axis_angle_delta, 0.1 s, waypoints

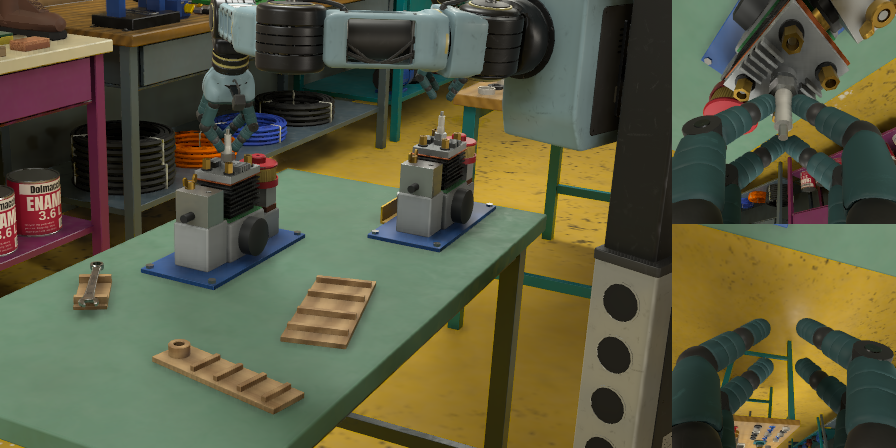R 547 -246 220, 16 -25 -96, 84 54 0, 19, tips 19 -18 131, 19 17 131, -19 17 131, -19 -17 131. L 542 320 202, 25 -13 -96, 46 89 0, 9, tips 19 12 131, 19 -13 131, -19 -5 128, -19 7 128. Base. Camera -837 1414 648, 67 -67 -32, -69 -72 3

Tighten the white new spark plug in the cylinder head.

right position: 0.0 0.0 0.0; rotation: 0.29 0.21 0.93 0.4; gripper: 1.8; thumb: 0.0 0.0 0.0; index: 0.0 -0.1 0.0; middle: 0.0 0.0 0.0; ring: 0.0 0.1 0.0
left position: -0.8 -0.9 0.0; rotation: 0.00 -0.01 -1.00 38.5; gripper: 0.0; thumb: 0.0 -1.1 -0.4; index: 0.0 1.4 -0.6; middle: 0.0 0.6 -0.3; ring: 0.0 -0.6 -0.3
base: 0.0 0.0 0.0
